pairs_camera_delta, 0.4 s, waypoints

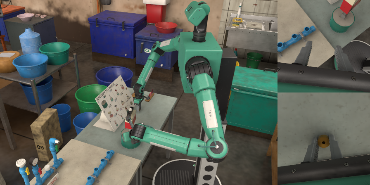R 1 144 2237, 0 86 51, -39 47 -80, 23. L -55 255 1476, -28 27 92, 93 -18 33, 50. Base. Camera 1277, 0 -86 -51

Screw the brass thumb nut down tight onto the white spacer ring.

R: position x=+0 y=-22 z=-15 rotation rx=-0.5 ry=+0.6 rz=+0.1 grip=-23 | L: position x=+0 y=+0 z=-1 | base forward=+0 left=+0 turn_left=+0.0
